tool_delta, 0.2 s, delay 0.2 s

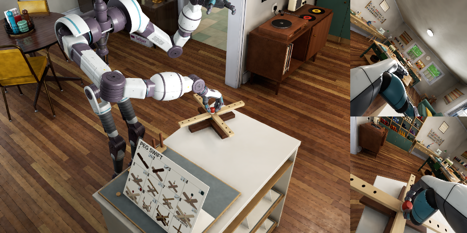R 148 1214 1528, 0 100 -1, 93 1 36, 20, tips 22 39 152, 34 82 155, 9 77 154. L 219 768 1870, 2 12 -99, -100 2 -2, 119, tips 21 13 152, 30 -130 154, 6 -130 154. Base. Camera 1329, -4 64 77, 100 6 0

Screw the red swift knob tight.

R503499500500499557485t504532488i497481494m499486494 L500500500 B500500500
